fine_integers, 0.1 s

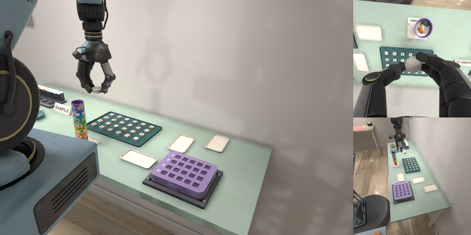R 632 181 224, 1 0 -100, 16 99 0, 35, tips 0 -28 175, 30 17 176, 0 31 178, -30 95 176. Camera -148 -350 552, 87 23 -44, 29 -96 6
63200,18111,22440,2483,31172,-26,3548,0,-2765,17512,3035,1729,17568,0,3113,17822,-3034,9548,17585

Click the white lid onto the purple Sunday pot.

57540,20541,22543,2497,31302,-40,2063,0,712,15849,3034,-281,16665,0,-415,16505,-3034,9508,17604
